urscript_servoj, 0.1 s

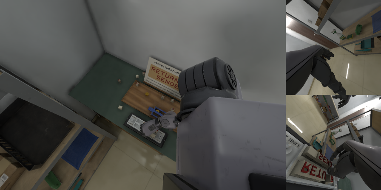R joints -49 1 113 60 -22 -108, 182 -203 864, 48 -19 -86, 60 78 16, 11, tips 15 28 124, 22 64 125, 5 44 64, -12 42 56, -28 39 51. L joints -34 5 123 146 57 -149, 276 281 933, -1 34 -94, -92 -37 -12, 96, tips 15 12 123, 26 -105 124, 5 -106 125, -16 -106 122, -40 -102 103. Torso joints 661. Base. Head -83 66. Camera 167 -59 1751, 5 -40 -91, -99 -12 0
servoj([-0.8631, 0.0088, 1.9651, 1.0428, -0.3792, -1.8920]) # right
rq_move(225) # right
set_thumb([0.015, 0.028, 0.124]) # right
set_index([0.022, 0.064, 0.125]) # right
set_middle([0.005, 0.044, 0.064]) # right
set_ring([-0.012, 0.042, 0.056]) # right
set_little([-0.028, 0.039, 0.051]) # right
servoj([-0.6016, 0.0786, 2.1524, 2.5476, 0.9996, -2.6017]) # left
rq_move(0) # left
set_thumb([0.015, 0.012, 0.123]) # left
set_index([0.026, -0.105, 0.124]) # left
set_middle([0.005, -0.106, 0.125]) # left
set_ring([-0.016, -0.106, 0.122]) # left
set_little([-0.040, -0.102, 0.103]) # left
set_torso([0.661])
set_base([0.000, 0.000, 0.0000])
set_head([-1.4488, 1.1507])

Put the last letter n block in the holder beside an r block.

servoj([-0.9019, 0.0890, 2.0181, 1.0745, -0.4348, -1.8839]) # right
rq_move(214) # right
set_thumb([0.015, 0.025, 0.124]) # right
set_index([0.022, 0.066, 0.125]) # right
set_middle([0.005, 0.042, 0.071]) # right
set_ring([-0.012, 0.040, 0.062]) # right
set_little([-0.027, 0.037, 0.056]) # right
servoj([-0.6022, 0.0742, 2.1520, 2.5457, 0.9975, -2.6035]) # left
